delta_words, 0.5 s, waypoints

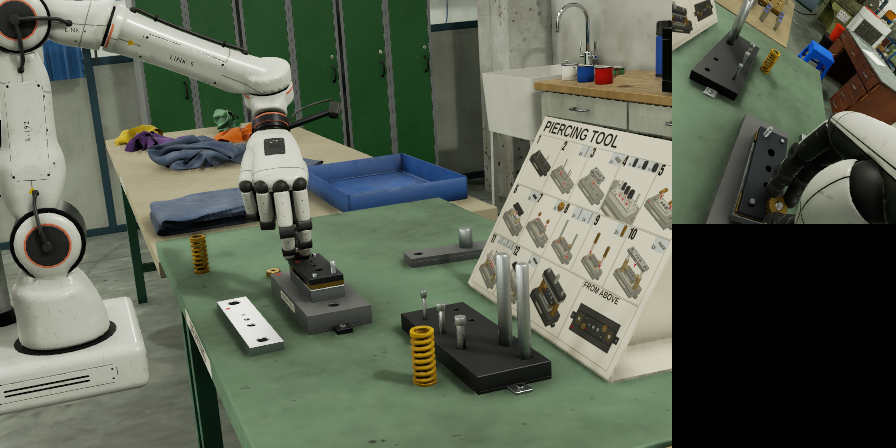R -99 378 1388, 1 100 0, 7 0 -100, 14, tips 21 48 176, 34 82 178, 9 84 177, -14 61 79, -31 59 72. Base. Camera 469, -2 24 97, 100 9 0

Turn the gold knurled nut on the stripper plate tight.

R up 6 tipaway 0 open 9t500495500i499506500m500505500r499500500l501500500 B500500500
